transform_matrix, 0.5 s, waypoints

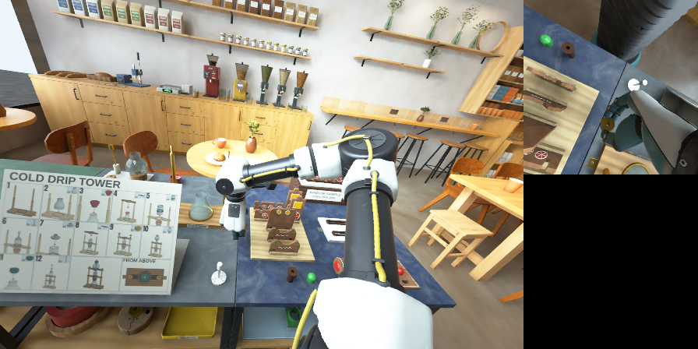R 394 -486 859, 19 -53 -82, -41 72 -56, 22, tips 15 28 124, 23 65 125, 7 65 124, -10 43 56, -22 42 51. Base. Head -57 23. Camera 130 -83 1323, 42 -77 -47, -83 -54 15
matrix: -0.892 -0.412 0.188 0.394 -0.445 0.719 -0.534 -0.486 0.085 -0.559 -0.825 0.859; gripper: 0.022; thumb: 0.015 0.028 0.124; index: 0.023 0.065 0.125; middle: 0.007 0.065 0.124; ring: -0.010 0.043 0.056; little: -0.022 0.042 0.051
base: 0.000 0.000 0.000
head: -1.000 0.398

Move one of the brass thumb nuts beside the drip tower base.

matrix: -0.661 -0.676 0.326 0.394 -0.733 0.490 -0.472 -0.481 0.160 -0.551 -0.819 0.851; gripper: 0.007; thumb: 0.017 0.053 0.115; index: 0.021 0.050 0.120; middle: 0.006 0.053 0.119
head: -0.998 0.399
